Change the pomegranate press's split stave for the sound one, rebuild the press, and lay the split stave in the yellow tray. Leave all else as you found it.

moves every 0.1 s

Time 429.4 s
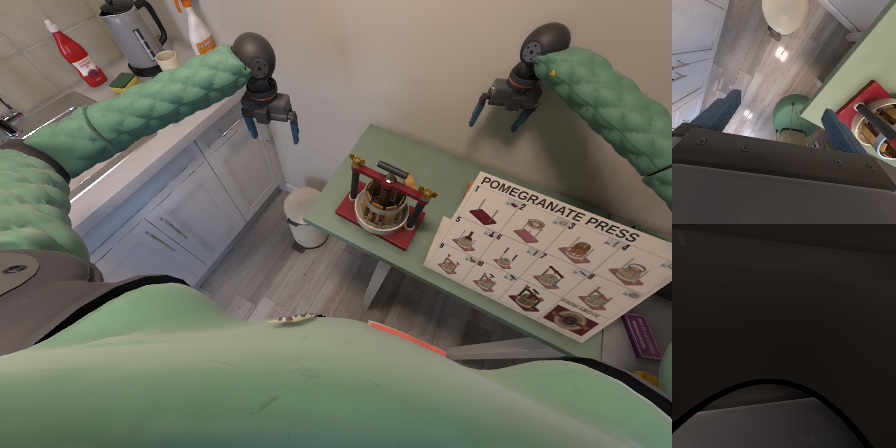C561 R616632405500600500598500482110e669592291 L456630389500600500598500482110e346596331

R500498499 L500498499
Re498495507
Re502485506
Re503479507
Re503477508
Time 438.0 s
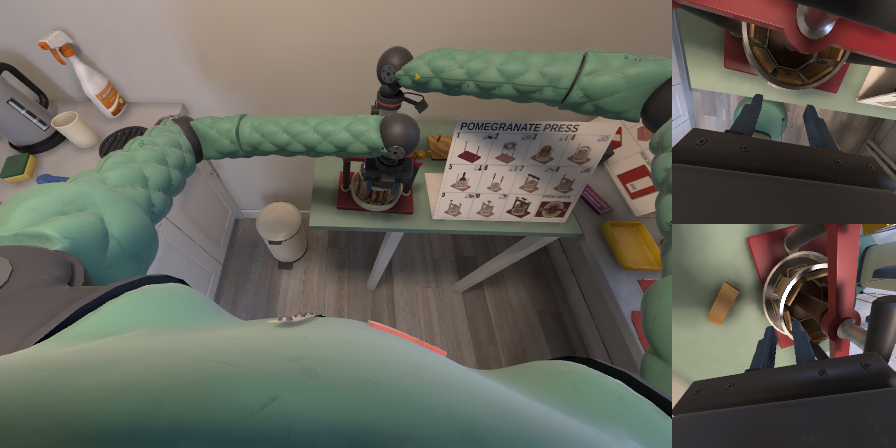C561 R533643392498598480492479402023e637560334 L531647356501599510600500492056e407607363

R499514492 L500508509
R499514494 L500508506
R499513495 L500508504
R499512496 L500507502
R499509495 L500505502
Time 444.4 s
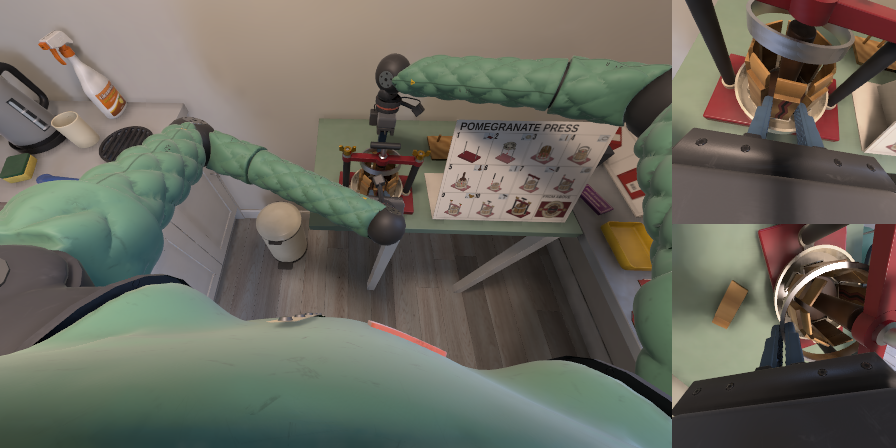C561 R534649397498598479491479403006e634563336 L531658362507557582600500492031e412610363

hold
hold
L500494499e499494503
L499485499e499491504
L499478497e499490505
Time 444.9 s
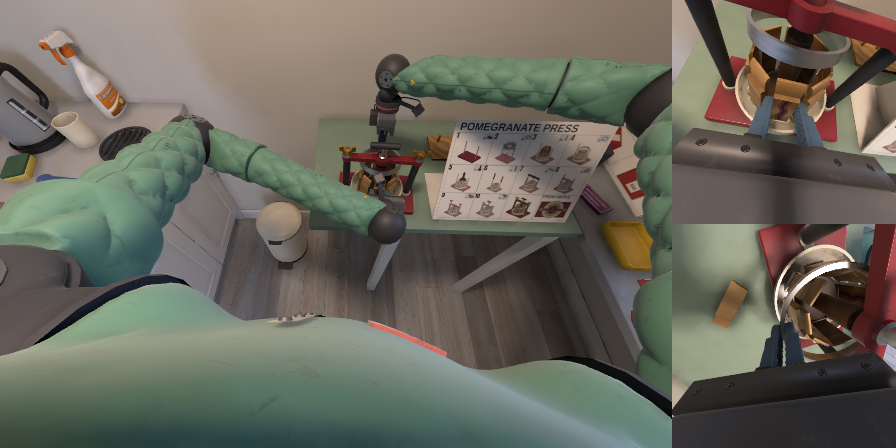C561 R534649397498598479491479403006e634563336 L531655362507557582600500492031e413608364

L499476494e500492504
L498480487500500499500e500496502
L493490477498500498500e497503497
L483499478495499496500e480506492
L470503490490498493500e454502486
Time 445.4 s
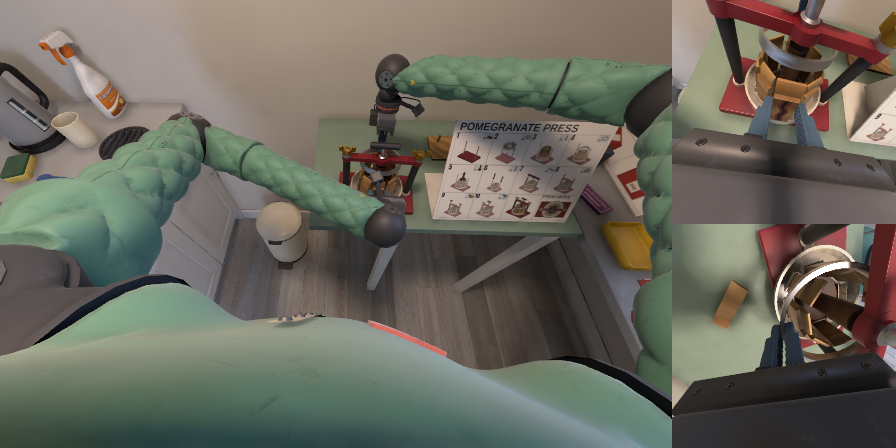C561 R534649397498598479491479403006e633563336 L527648355508560579600497492031e410608363

L461505502487498490500e434495481
L458506511485497489500e426488478
L459506517485497489500e428483475
L462505519485497490500e434480474
L464506521485496490500e440477474
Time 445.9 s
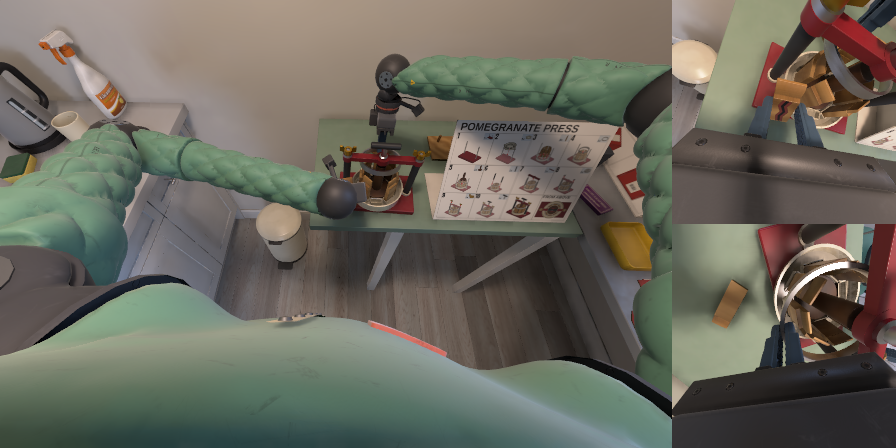C561 R534649397498598479491479403006e634563336 L507652361518577561597477501031e375602351

L466506523484496491500
L468506525484496492500
L469506527484495492500
L472506528484495493500e472480484
L475507530484495493500e480480490
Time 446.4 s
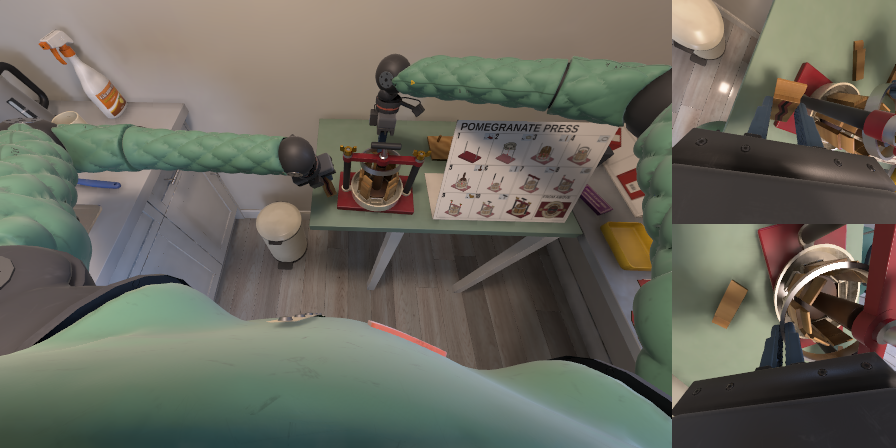C561 R534649398498598479491479403006e635564336 L489656375526589538592465519031e351590338

L478507533483495494500
L483507535483495495500
L488507537483495495500
L494508537484495496500
L501508537483494496500
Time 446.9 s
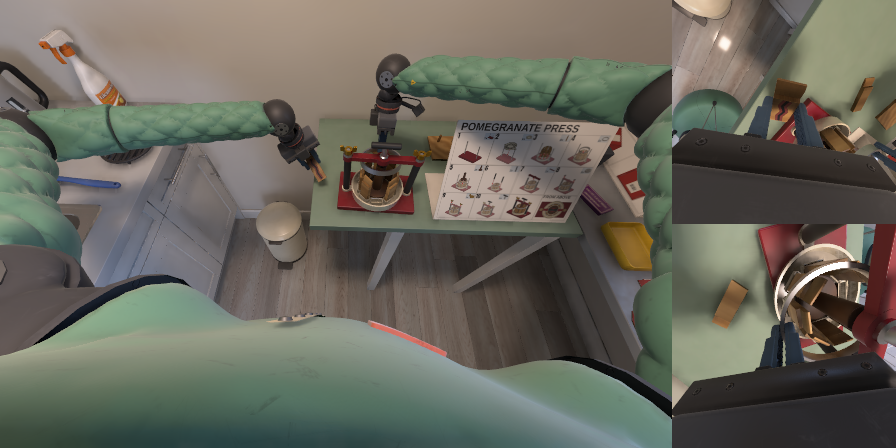C561 R535649398498598479491479403006e635563336 L481661395534593511585465539031e349585338

L509508536483494497500e531508525
L517507534483495498500e538510529
L524507532483495498500e545513531
L529507528483494499500e550517530
L533506524483494500500e554518529
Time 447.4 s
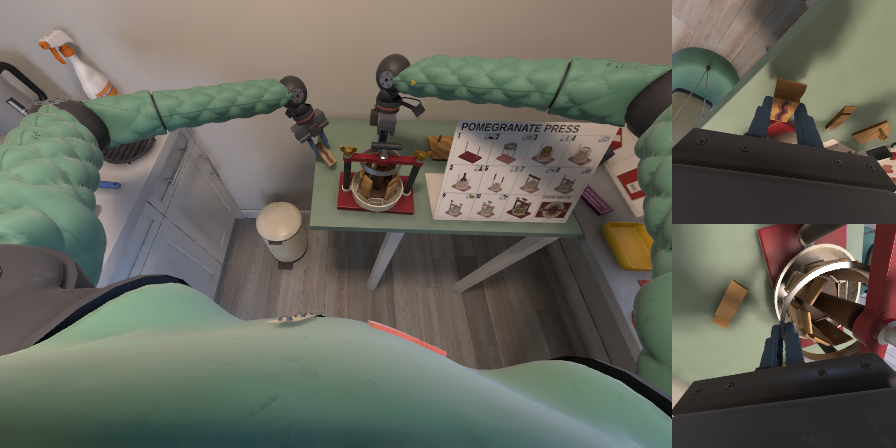C561 R535649397498598479491479403006e635563335 L490666414538591484578477558031e367590351

L536506518483495500500e558519528
L539505513483495501500e560517526
L538504507484496501500e557515522
L532502502488497501500
L521501500492498501500
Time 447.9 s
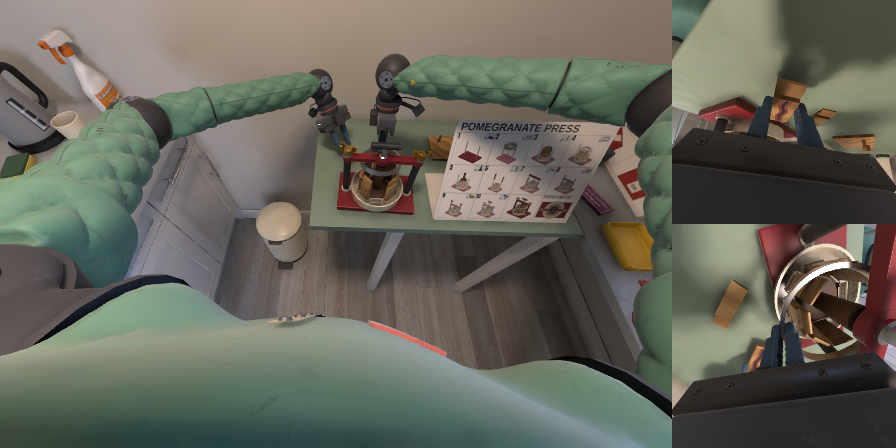C561 R534649397498598479491479403006e634563335 L507669420539583462574496567031e392596362

L509499499
hold
hold
hold
L500507499500499500500
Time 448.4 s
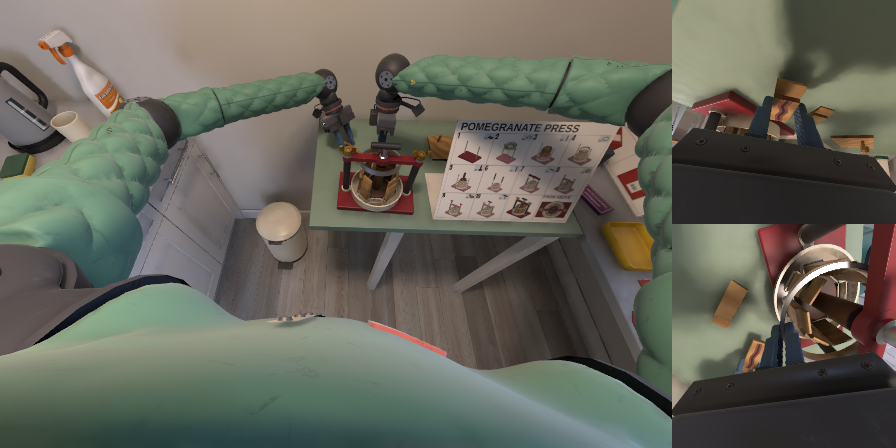C561 R534649397498598479491479403006e634563335 L511670421539582458573500568031e395597363

L501514499
L501514499499500499500
L500509499
L500505498
L501502499501500500517
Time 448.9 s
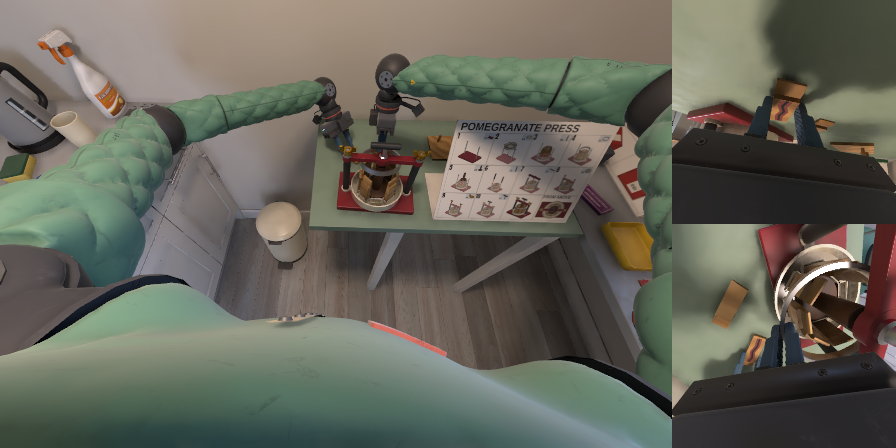C561 R534649397498598479491479403006e634563335 L511676421540581457573500569031e396600361

hold
hold
hold
L500496499
L501485498
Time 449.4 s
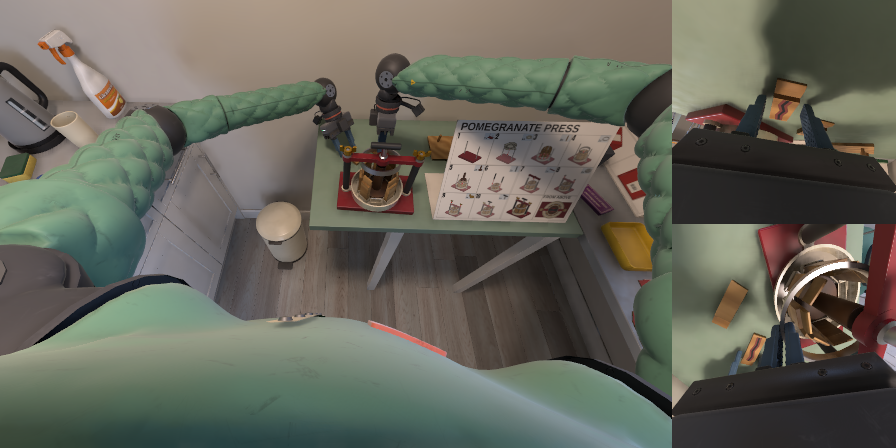C561 R534649397498598479491479403006e634563335 L511676421540581458573499569048e396600362

L506474498499501500500
L525478498497504498500e531497512
L545490497494506496503e554505515
L557497496493508495500
L555499497494507495500
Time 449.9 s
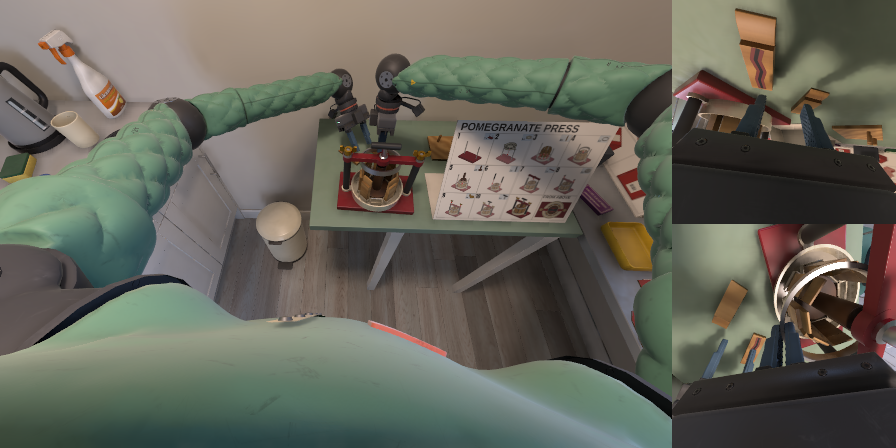C561 R534649397498598479491479403006e635563335 L528669420541576449578500562050e411600367

L543498497495505496500
L530497497497504497500
L514498497499502498500
hold
L499498499500500500500
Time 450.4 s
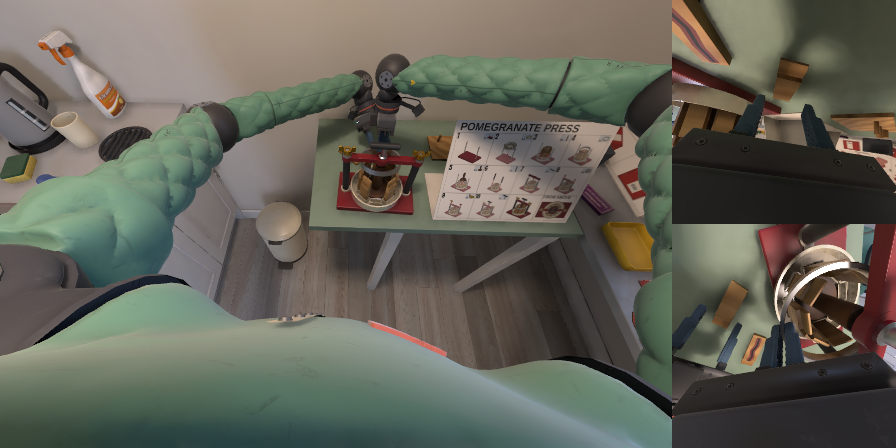C561 R534649397498598479491479403006e634563335 L541669419541571442582500558051e425603368

hold
L500500499
L500508499
L500515498e517505499
L499515497500499500500
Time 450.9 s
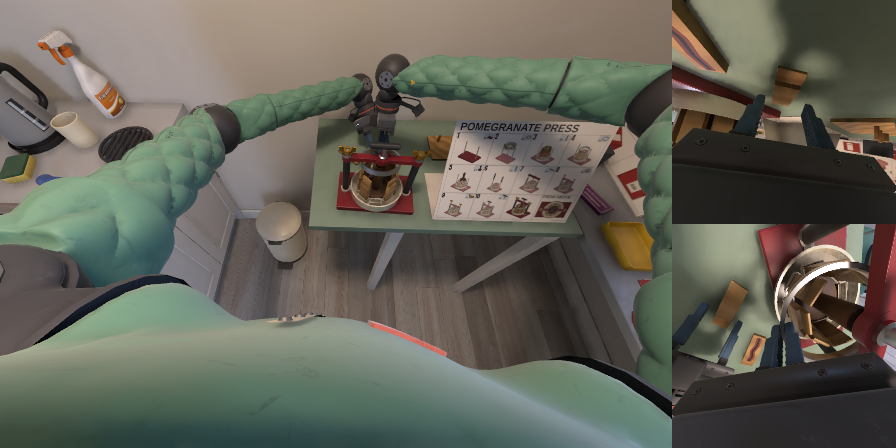C561 R534649397498598479491479403006e634563335 L541673419541571442582500557051e426604367

L499510498
L499506498
L499502499
L499500499
hold
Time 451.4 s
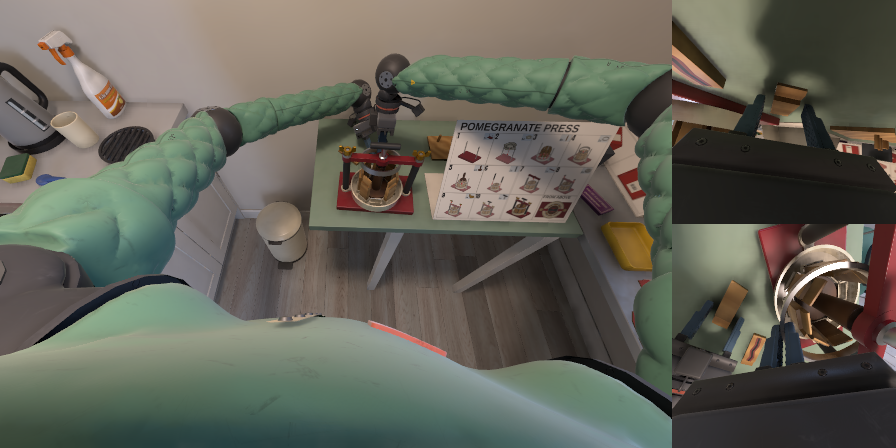C561 R534649397498598479491479403006e634563335 L541676419541571442581500558051e427606367

L500499499500500500460
L499498499500500500460
L499498499500500500460
L500498499500500500462
hold
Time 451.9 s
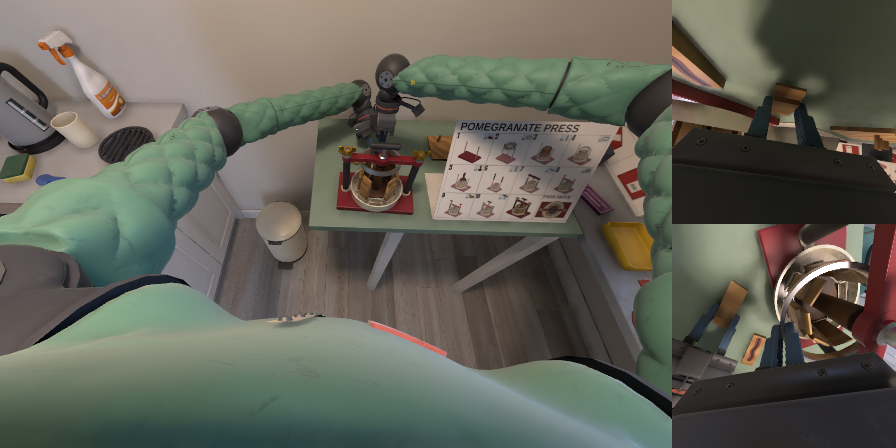C561 R534649397498598479491479403006e634563335 L541676419541570442581500558031e427606367

hold
L499496499
L499486499
L496476500
L481475505501500500500
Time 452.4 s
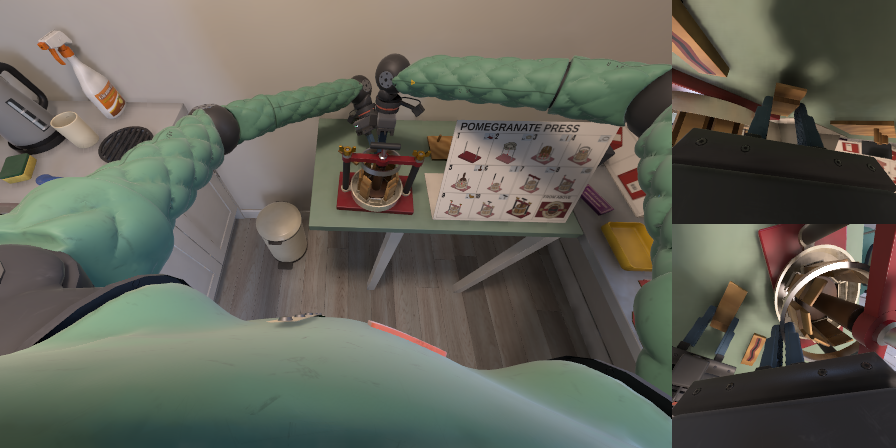C561 R534649397498598479491479403006e634563335 L540671419541571442581500558031e425604367

L464478509502500499500
L453482513507501499500e471488500
L450484513512502499500e465485499
L449484510516503499500e458485495
L449486504518503499500e453487491
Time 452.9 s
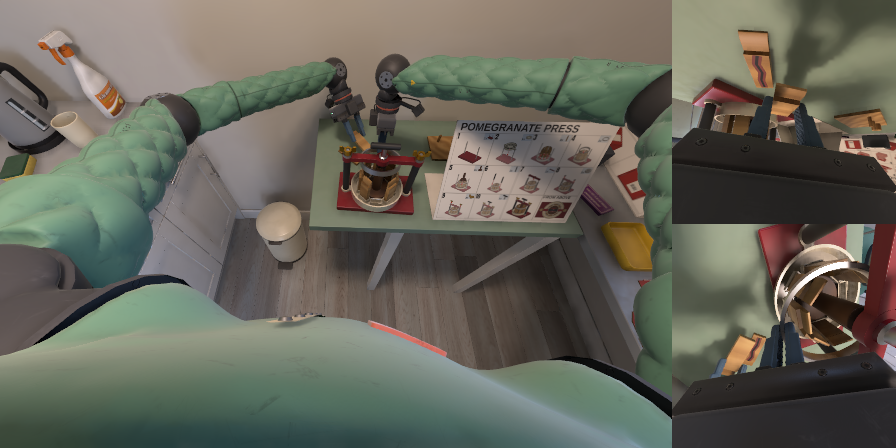C561 R534649397498598479491479403006e634563335 L517662425541579454583489555031e401596365

L451485496518503500500e452487487
L454485487518504501500e451487483
L459485476518504501500e450487480
L466487467517504501500e453488478
L472487460518504502500
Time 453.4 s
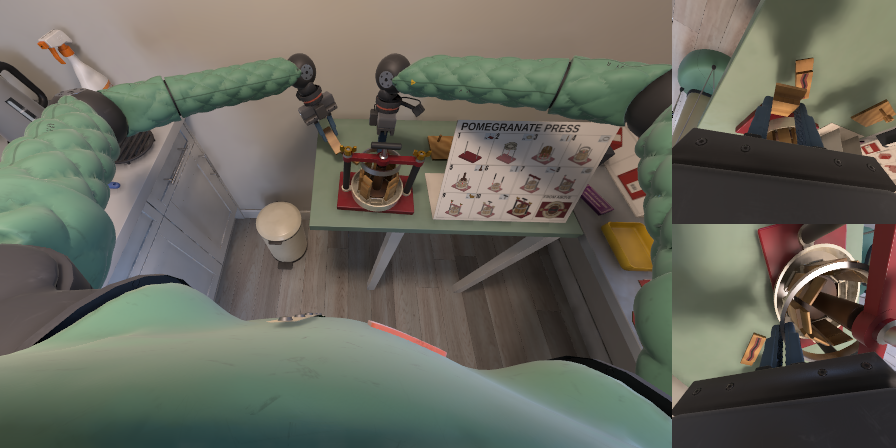C561 R534649397498598479491479403006e635563335 L493655417538591481586473543031e370587354

R501498499 L479488455517505503500
L486490453517505504500
L492490452517505504500
L498490451517505504500
L503491449517504505500e490497492
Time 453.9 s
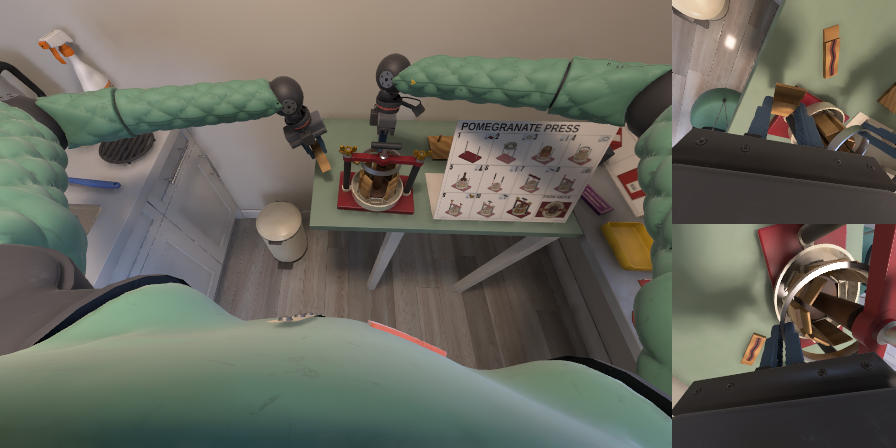C561 R534649397498598479491479403006e635563335 L486650392531594510591467524031e352582342

L510491452516504506500
L516492454516505506500
L523493456516505507500
L528493458517504508500
L535494461517504508500e545520528
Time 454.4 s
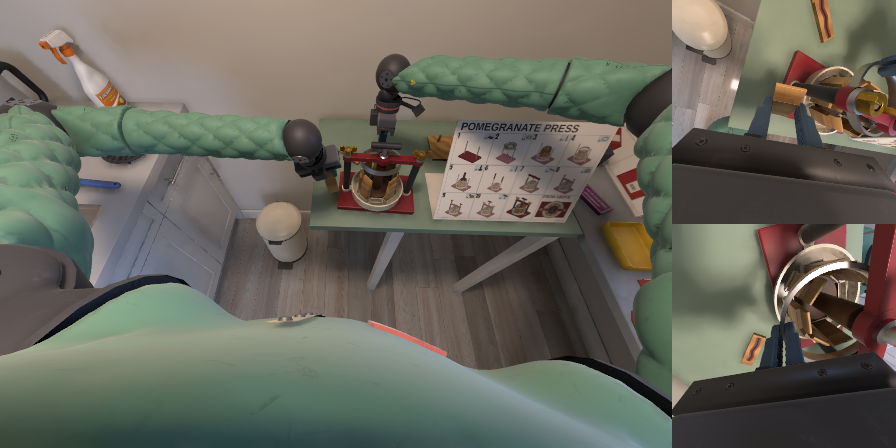C561 R534649398498598479491479403006e635564336 L496646368522590537596474507031e359587346

L539496466516504508500e555521531
L543498472516504509500e567522533
L546500477516503510500e574522533
L548503486515503510500e577518528
L548505493515503510500e576514523
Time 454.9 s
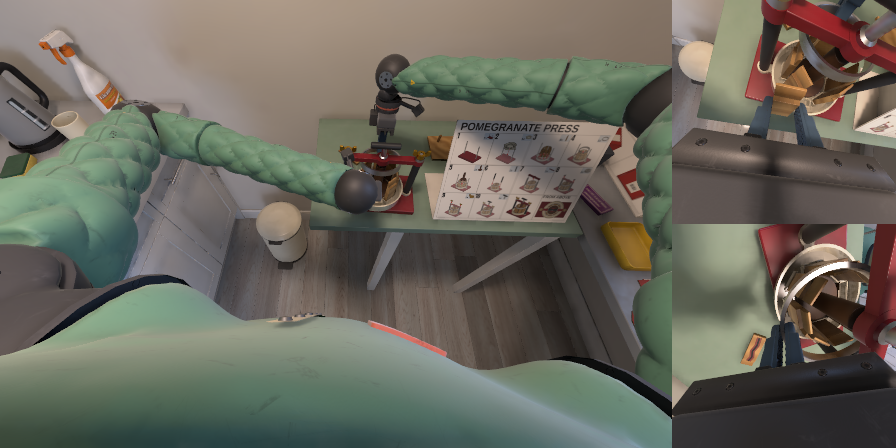C561 R534649397498598479491479403006e634564336 L518647355511579561599490495031e395598363

L539505498512502508500e559507516
L527504500508501505500e540504509
L513501501504501503500
hold
hold
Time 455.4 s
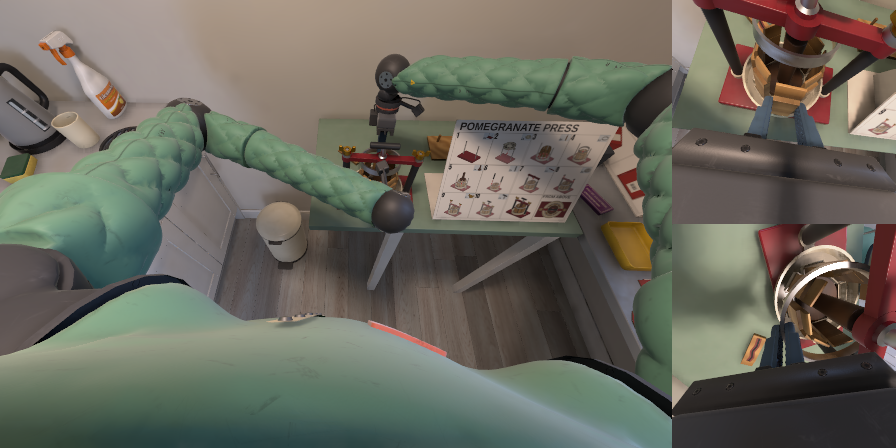C561 R534649397498598479491479403006e633563336 L530649355505571570600500492031e414601368

L499499499
L500499500
L500499506
L501499513501500500500
L501502513
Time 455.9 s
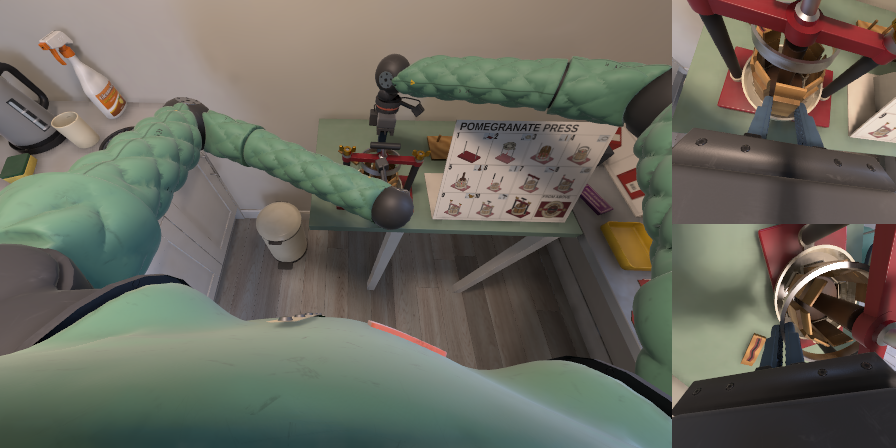C561 R534649397498598479491479403006e634563336 L531649359506571571600500492031e413600368

L500505510501501501500
L500508505e497498500
L500509500500500500500e498500500
L500508498
L500509498
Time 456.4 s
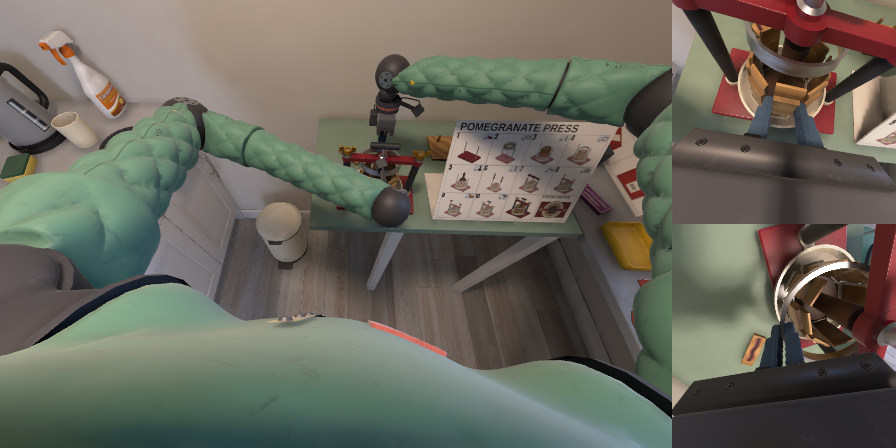C561 R534649397498598479491479403006e634564336 L531654361505570571600501491031e413600367

L500510499
L500510499
L499506499
hold
L500499498
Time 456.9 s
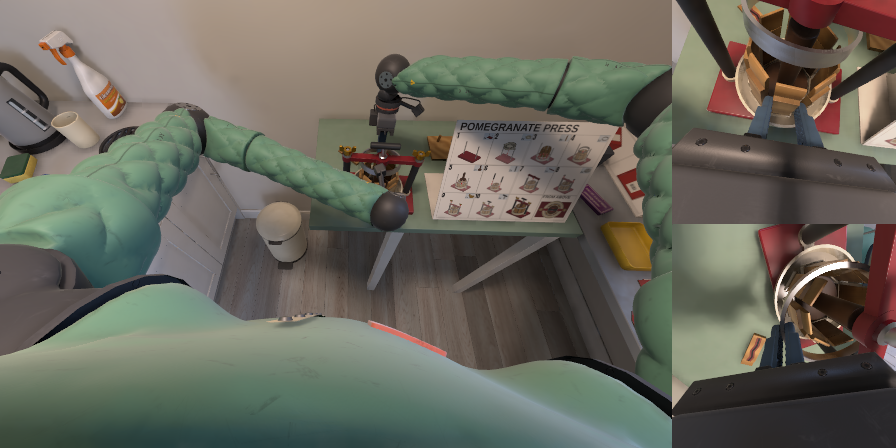C561 R534649397498598479491479403006e634563336 L531658362505570571600501491031e412603366

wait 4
L500498498
hold
hold
L500498498500500500510
L500498498500500500509
hold
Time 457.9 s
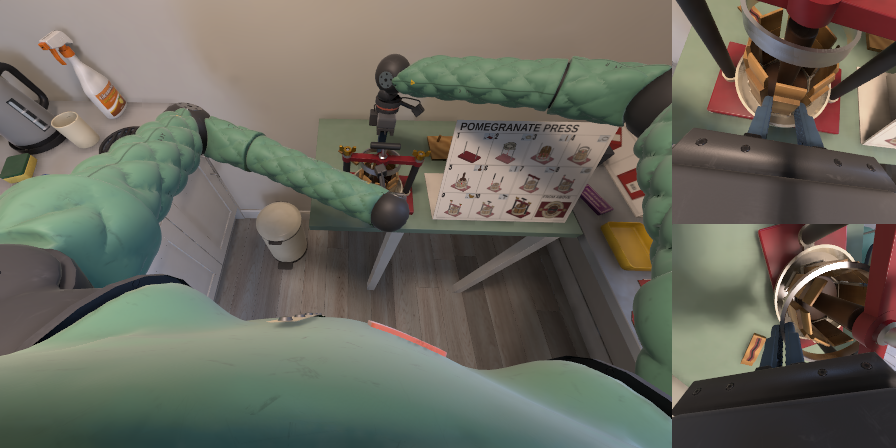C561 R534649397498598479491479403006e634563336 L531658361505570571600501491031e413603366

hold
hold
hold
L499496496499500500516
L499489490497500500500e499495502
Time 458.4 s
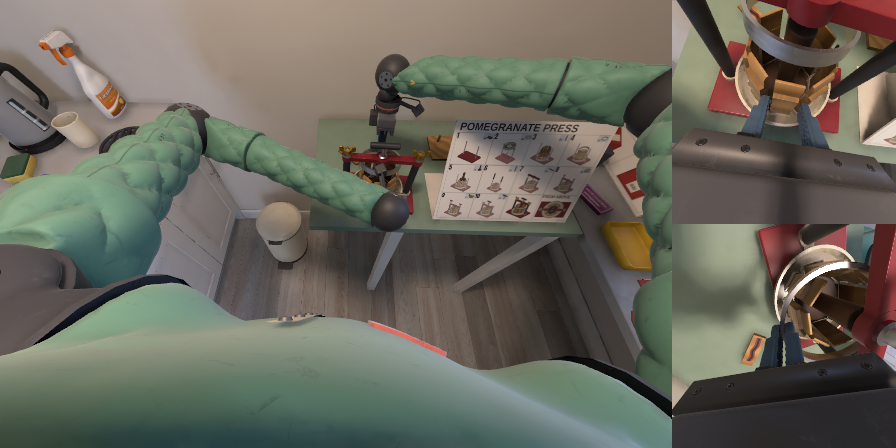C561 R534649397498598479491479403006e634563336 L531657361505571571600501491040e412603366

L499485488493500500500
L499485491487500501500
R499497497 L499486495483500501500
R499496495 L499487497482500501500e490493501
R499495493500499500500 L499487499483499501500e492492502
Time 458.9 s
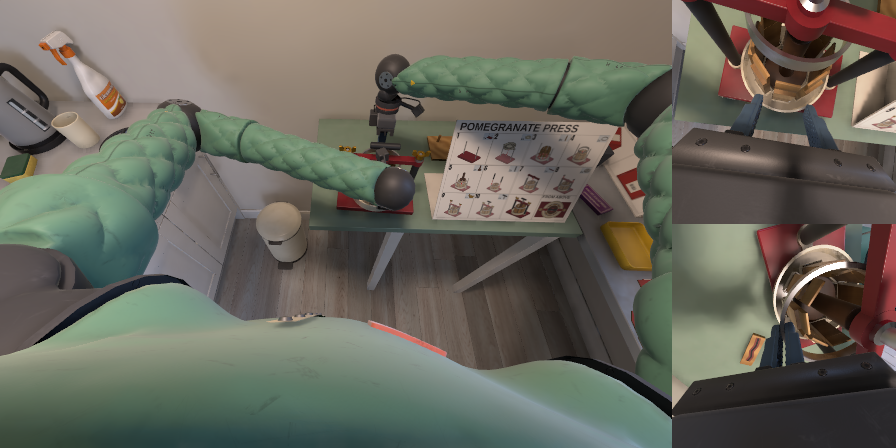C561 R534649397498598480491479403006e634563336 L531650357504585552600500491056e410600367

R499495491 L500486500482500502500
R499494490 L500485502482500502500
R499494490 L500484504482500501500
R499495492 L500485505483500501500
L500485506484499501500
